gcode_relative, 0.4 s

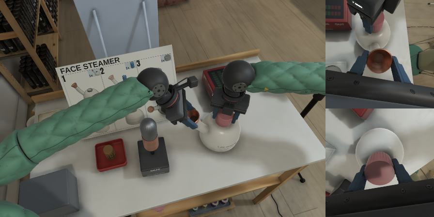R 639 33 137, 0 0 -100, -35 -94 0, 56. L 609 151 188, -2 -58 -82, -100 3 0, 51. Base. Camera 204 240 824, 58 1 -82, -3 -100 -3

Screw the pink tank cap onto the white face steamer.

T1 G91 G1 X-0.2 Y0.2 Z-0.4 A0.0 B0.0 C-46.8 S46.5
T2 G91 G1 X0.0 Y0.0 Z0.0 A0.0 B0.0 C0.0 S42.6
